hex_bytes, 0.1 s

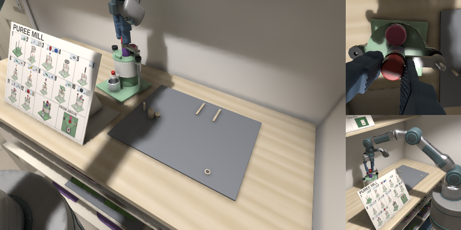R -161 333 777, 1 100 0, 61 0 -79, 28. Base. Camera 546, 4 68 73, 100 -6 0

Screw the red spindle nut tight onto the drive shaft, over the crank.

7DA7FD8027FC807AC8CBB800800800
